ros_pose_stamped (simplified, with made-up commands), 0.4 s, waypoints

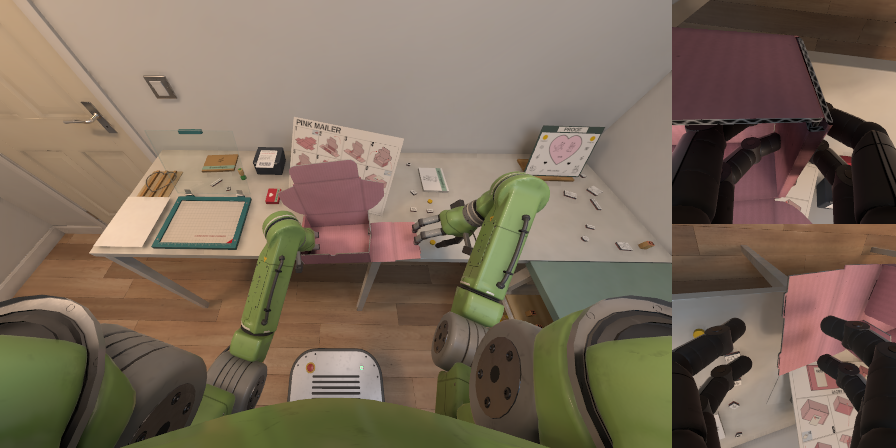R 441 -266 178, 16 34 -92, -6 94 34, 61, tips 19 -39 147, 18 38 147, -18 38 146, -18 -38 147. L 467 100 96, 41 -6 -91, -4 100 -8, 3, tips 18 13 145, 18 -6 141, -18 -8 143, -18 11 145. Base. Head 0 56. Camera 104 1 738, 56 0 -83, 0 -100 0
right_pose: {position: {x: 0.4410, y: -0.2665, z: 0.1778}, orientation: {x: -0.016, y: 0.981, z: 0.174, w: 0.086}}
right_gripper: {position: 0.0606}
right_thumb: {thumb_x: 0.0186, thumb_y: -0.0386, thumb_z: 0.1470}
right_index: {index_x: 0.0184, index_y: 0.0380, index_z: 0.1470}
right_middle: {middle_x: -0.0184, middle_y: 0.0379, middle_z: 0.1464}
right_ring: {ring_x: -0.0184, ring_y: -0.0377, ring_z: 0.1469}
left_pose: {position: {x: 0.4669, y: 0.1001, z: 0.0963}, orientation: {x: -0.027, y: 0.977, z: -0.035, w: 0.208}}
left_gripper: {position: 0.0029}
left_thumb: {thumb_x: 0.0184, thumb_y: 0.0128, thumb_z: 0.1451}
left_index: {index_x: 0.0184, index_y: -0.0061, index_z: 0.1408}
left_middle: {middle_x: -0.0184, middle_y: -0.0078, middle_z: 0.1430}
left_ring: {ring_x: -0.0184, ring_y: 0.0115, ring_z: 0.1454}
base: {forward: 0.0000, left: 0.0000, turn_left: 0.000}
head: {pan: 0.001, tilt: 0.969}

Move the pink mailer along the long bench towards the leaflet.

right_pose: {position: {x: 0.4403, y: -0.2662, z: 0.1777}, orientation: {x: -0.016, y: 0.981, z: 0.175, w: 0.086}}
right_thumb: {thumb_x: 0.0181, thumb_y: -0.0392, thumb_z: 0.1471}
right_index: {index_x: 0.0184, index_y: 0.0383, index_z: 0.1470}
right_middle: {middle_x: -0.0184, middle_y: 0.0377, middle_z: 0.1464}
right_ring: {ring_x: -0.0184, ring_y: -0.0380, ring_z: 0.1469}
left_pose: {position: {x: 0.4669, y: 0.1001, z: 0.0963}, orientation: {x: -0.026, y: 0.977, z: -0.031, w: 0.208}}
left_gripper: {position: 0.0000}
left_thumb: {thumb_x: 0.0185, thumb_y: -0.0042, thumb_z: 0.1373}
left_index: {index_x: 0.0194, index_y: 0.0186, index_z: 0.1231}
left_middle: {middle_x: -0.0174, middle_y: 0.0190, middle_z: 0.1262}
left_ring: {ring_x: -0.0174, ring_y: -0.0127, ring_z: 0.1334}
base: {forward: -0.0125, left: 0.0949, turn_left: 0.000}
